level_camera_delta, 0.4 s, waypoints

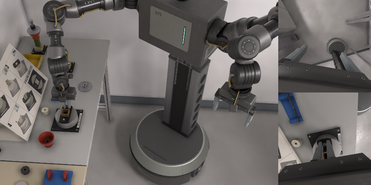R -362 1340 1073, 0 100 0, 100 0 -6, 13. L 323 950 720, 0 100 0, -80 0 60, 110. Camera 1413, 0 76 65, 100 0 0

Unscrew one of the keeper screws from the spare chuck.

R496499508 L500500500500500500500
